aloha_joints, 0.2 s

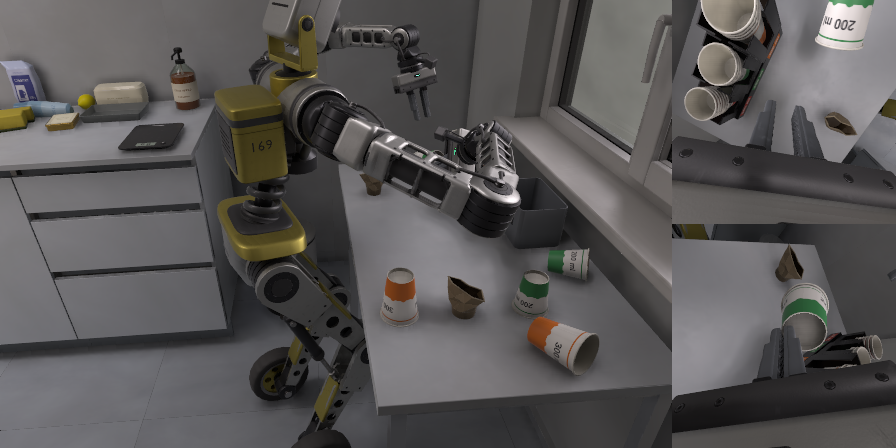R joints 60 57 -68 114 -66 57 -116, 376 -78 907, -9 78 -61, 41 59 70, 3. L joints 103 45 -93 108 -78 75 -33, 443 113 978, 13 -29 -95, -98 8 -16, 20. Torso joints 353. Base. Camera -296 -1024 1431, 33 79 -51, 92 -40 -4
[1.801, 0.791, -1.627, 1.886, -1.365, 1.302, -0.579, 0.18, 1.055, 0.995, -1.193, 1.992, -1.151, 0.991, -2.019, 0.02, 0.353, 0.000, 0.000, 0.000]

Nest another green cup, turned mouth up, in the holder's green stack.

[1.709, 0.980, -1.558, 2.039, -1.169, 1.081, -0.583, 0.18, 0.841, 0.945, -1.056, 1.878, -0.839, 0.879, -2.335, 0.00, 0.352, 0.000, 0.000, 0.000]
